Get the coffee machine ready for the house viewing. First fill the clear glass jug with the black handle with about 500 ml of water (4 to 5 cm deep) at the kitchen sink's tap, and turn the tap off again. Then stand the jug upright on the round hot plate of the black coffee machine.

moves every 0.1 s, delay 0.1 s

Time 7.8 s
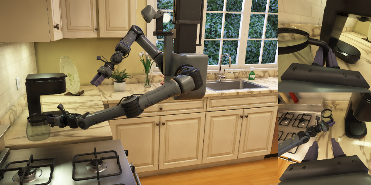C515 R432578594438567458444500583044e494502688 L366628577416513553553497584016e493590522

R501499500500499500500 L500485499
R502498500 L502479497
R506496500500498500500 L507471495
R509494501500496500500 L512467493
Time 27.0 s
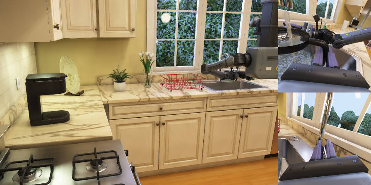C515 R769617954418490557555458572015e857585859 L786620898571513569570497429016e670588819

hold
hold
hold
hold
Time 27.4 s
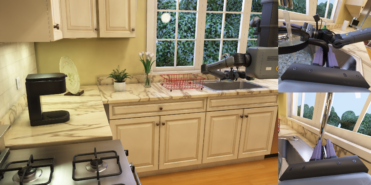C515 R769617954418490557555458572015e857585859 L786620898571513569570497429016e670588819

hold
hold
hold
hold
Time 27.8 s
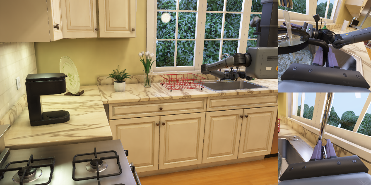C515 R769617954418490557555458572015e857585859 L786620898571513569570497429016e670588819

hold
hold
hold
hold
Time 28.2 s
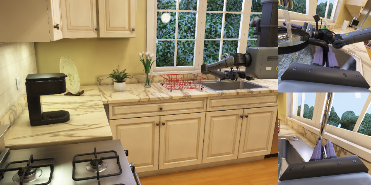C515 R769617954418490557555458572015e857585859 L786620898571513569570496429016e670588819

hold
hold
hold
hold
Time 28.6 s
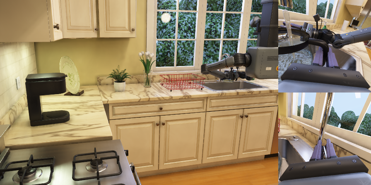C515 R769617954418490557555458572015e857585859 L786620898571513569570496429016e670588819

hold
hold
hold
hold
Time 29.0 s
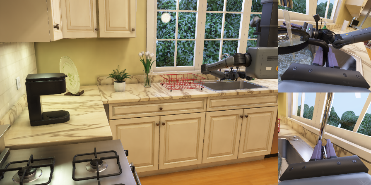C515 R769617954418490557555458572015e857585859 L786620898571513569570496429016e670588819

hold
hold
hold
hold
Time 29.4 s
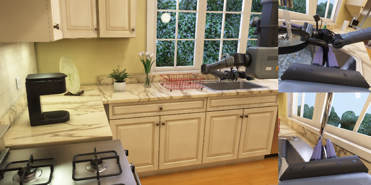C515 R769617954418490557555458572015e857585859 L786620898571513569570496429016e670588819

hold
L500498501502500502500
hold
hold
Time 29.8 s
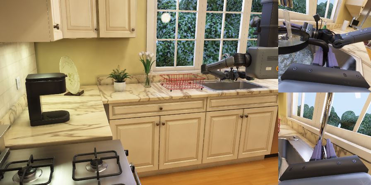C515 R769617954418490557555458572015e857585859 L786620898571514569570496429016e670588819

hold
R499501500499500499500
R499501502496500499500
R498500504493500498500
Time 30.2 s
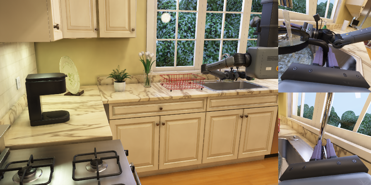C515 R769617954418490557555458572015e858585859 L786620898571514569570496429016e670588819

R497498508489500497500
R496497512486500497500
R496497514484499496500
R496498515483500495500
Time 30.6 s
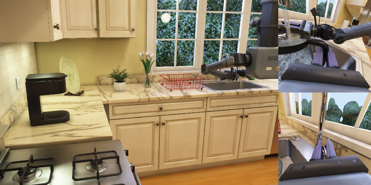C515 R769616956418502557554468578015e860579860 L786620898571514569570496429016e671588819

R496499515482500495500
R495500515482500495500
R496501515483501495500
R496501514484501496500
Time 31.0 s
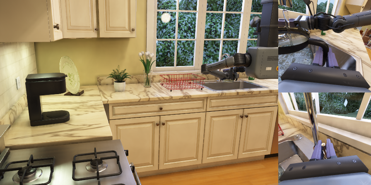C515 R767616962418522553552487585015e857571862 L786620898571514569570496429016e670588819

R496502512486501496500
R497502510489501497500
R498501507492500498500
R498501505
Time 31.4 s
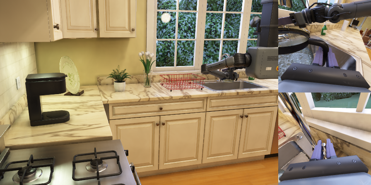C515 R766616966420537547552503586015e849568863 L786620898571514569570496429016e670588819

R498500505498501499500
L499497502
hold
R498500506499501500529
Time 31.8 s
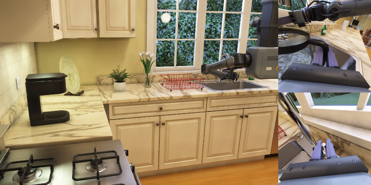C515 R766616966420540546551505586015e848567863 L786620898571514569570496429016e670588819

hold
R499500505
hold
hold
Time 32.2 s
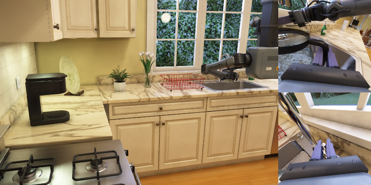C515 R766616966420540546551505586015e848567863 L786620898571514569570496429016e670588819

hold
R501500500500500500500
R501499501
hold
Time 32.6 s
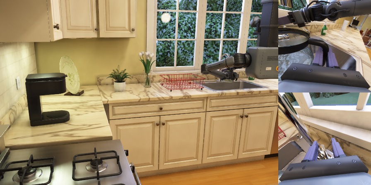C515 R766616967421540546552505585044e846568863 L786620898571514569570496429016e670588819

R502498499
R506497496
R513494492 L499498501
R518490487 L498497501502499502500
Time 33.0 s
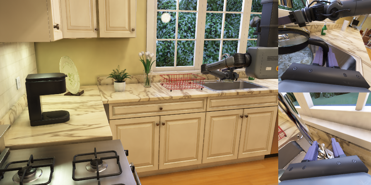C515 R767616966421540546552505585044e849567863 L786620898571514569570496429016e670588819

R521486484500501500500 L493496501502497502500
R521484481500502499500 L487494500503494501500
R518483477500504498500e537473491 L480492499503491502500
R513482474499506498500e533472489 L475487499502489502500
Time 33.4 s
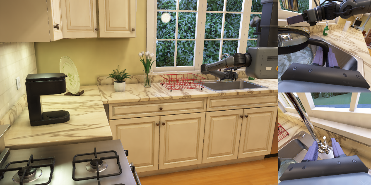C515 R776610959422540548554505584044e866558861 L782619898567514573574497433016e669588818

R510481472499507498500e530476488 L472482500502487502500
R507480470499507498500e528477486 L471477501502486501500
R506481467499507498500e524478486 L472473500502485501500
R505481465499508498500 L473470500503485502500
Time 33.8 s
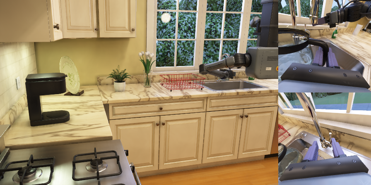C515 R781602946429543555562504578044e880547855 L771612897551514585586497449016e664587813

R504483463499508498500 L476467500502486502500
R503484462499507498500 L477464501502486502500
R501485461499507498500 L479462500502486502500e499488505
R500485461499507498500e508483490 L480462499501486502500e500486507
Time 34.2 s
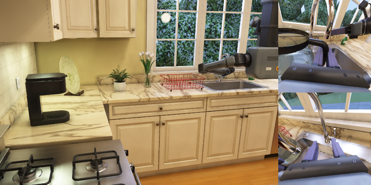C515 R783594930437546563571503570044e889539849 L759599897530513594595497470017e661585811

R499486460499506498500e504482491 L481459498501487503500e501486507
R498488460499506498500e501482493 L482459498502488503500e503484508
R498489463499506498500 L484462497502489502500e503485508
R497491468499505498500 L486466497501490502500e503488506
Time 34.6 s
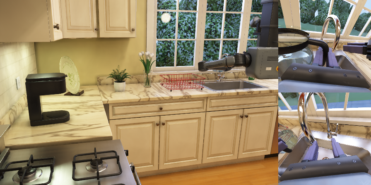C515 R783588912445548568578501562044e891532845 L751583896510513599599498490017e661580814

R497493476500504499500 L489473498501493503500e502492504
R498495485 L493481499501496503500e502493501
R499498492499501499500 L496489500e501495500
L498494501501499503500e501496500
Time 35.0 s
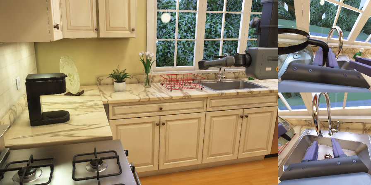C515 R782585900450549571582500557044e889527843 L746572894499513599600497501016e662577816

Le500496500
Le501497500
L500498501500500504500e501497500
Le501497499
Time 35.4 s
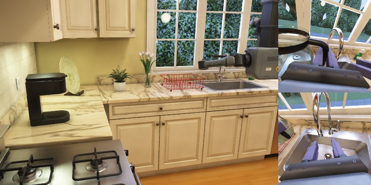C515 R782585900451550571582500557044e888526843 L746571894498513599600497502016e662577816

Le500496499
L499498500e501497499
Le501497500
Le501497500
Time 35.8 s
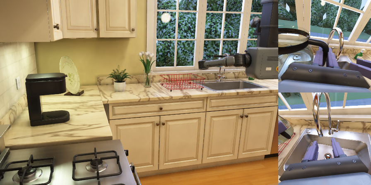C515 R782585900451550571582500557044e888525843 L746571894498513599600498502016e662577816

L500498501500500503500e501497500
Le501497500
hold
hold
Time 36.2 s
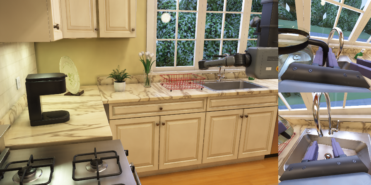C515 R782585900451550571582500557044e888525844 L746571894498514599600499502016e662577816

B500501500
B501503502
B501507506
B502513510
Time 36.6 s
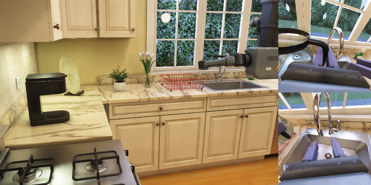C515 R781585900450550571582500557044e888525844 L745571894498514599600498502016e662577816

B504519513
R498500500 B505523516
B505528520
B506533523
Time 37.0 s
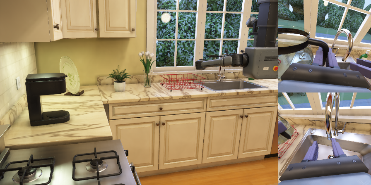C515 R768585900448550569580500560044e877525848 L732571893494513599600499506016e652577811

B507537526
B507541530
B508545533
B509549535
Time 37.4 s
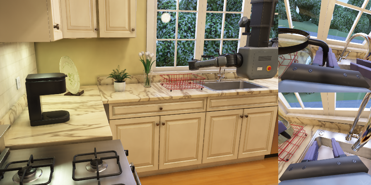C515 R740585898442550565575500567044e853525855 L705571888486513598599499514016e632577800

B509553538
B509557541
B510560543
B510562544
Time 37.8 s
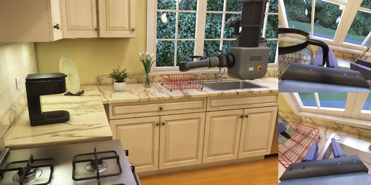C515 R701585891435550558566500575044e818525862 L667571878475513596597499526016e605577782

B510564546
B511567548
B511569549
B511570550
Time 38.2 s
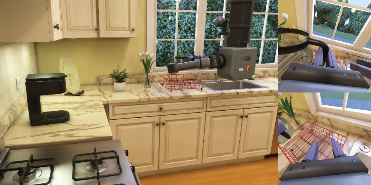C515 R654585877428550548555500583044e774525865 L623571859461514591592498539016e574577755

B511571551
B511572552
R499500500500500501500 B512572552
L499497500499500503500 B512572552
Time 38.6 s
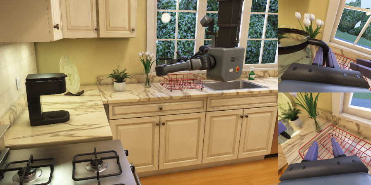C515 R605585854421550536541500591044e725525860 L577571831448514584585499553016e546577721

L500498500 B511572551
B511571551
R501500499 B511570550
B511568549
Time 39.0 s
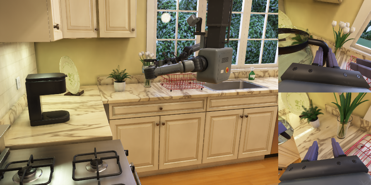C515 R560585823416549523526500597044e678526849 L536571796435513575575499566016e522576682

B511567548
B511565546
B510562544
B509559543
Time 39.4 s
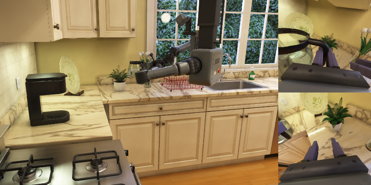C515 R523585788414549510512500599044e636526831 L503571757424513564565499576016e506576643

B509556541
B509553538
B509549535
B508545532
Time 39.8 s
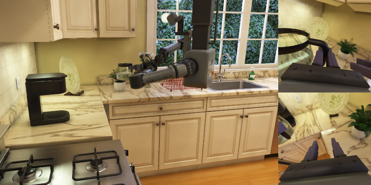C515 R496585754413549499499500600044e602526811 L480571721417513554554499584016e498576608

B507541529
L500498501498500502500 B507537526
B506532523
B505527520
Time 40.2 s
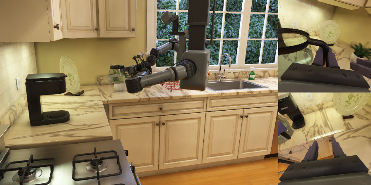C515 R479585727413549491490500599044e580526794 L466571693412513546547499589016e494576582

B504522517
B504518513
B503513509
B502507505
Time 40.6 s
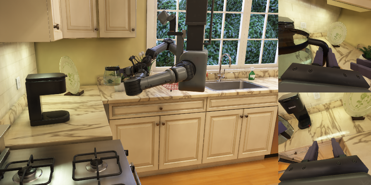C515 R470585711414549486485500599044e567526783 L459571677410513541542499591016e493575567

hold
hold
hold
hold
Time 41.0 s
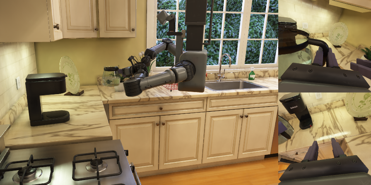C515 R469585709414549486484500599044e565526781 L458571674410513541541499591016e493575565

hold
hold
L499499500
L496502499
